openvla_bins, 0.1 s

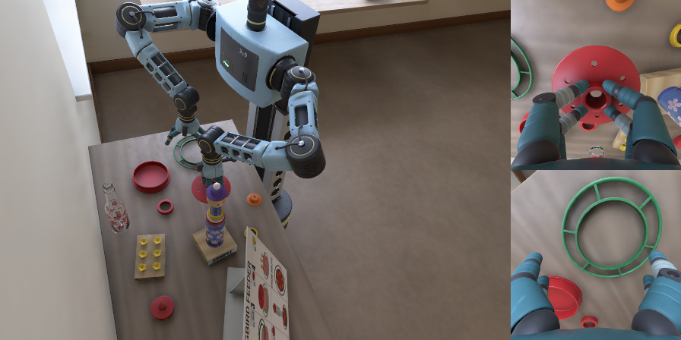R -257 -103 1465, -11 63 77, 99 16 1, 112, tips 18 -77 125, 19 77 125, -19 77 124, -19 -77 125. L -151 49 1310, -10 63 77, 36 74 -56, 16, tips 19 16 129, 19 -17 130, -19 -17 129, -19 17 130. Base. Camera 1162, 10 -63 -77

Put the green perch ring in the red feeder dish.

132 125 131 129 123 122 255 128 128 128 128 128 128 128 128 128 128 128 128 128 128 128 128 128 128 3 128 128 128 128 128 128 128 128 128 128 128 128 128 128 128
